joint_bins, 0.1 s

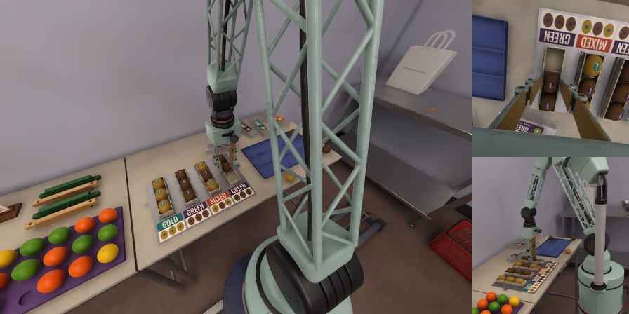R joints 5 22 138 0 21 -5, 519 -43 916, 0 0 -100, 0 100 0, 57. Torso joints 63. Base. Head -30 46. Camera 50 170 1493, 60 -35 -72, -50 -87 0

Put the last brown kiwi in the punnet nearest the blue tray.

129 125 126 128 134 127 83 128 128 128 128 128 128
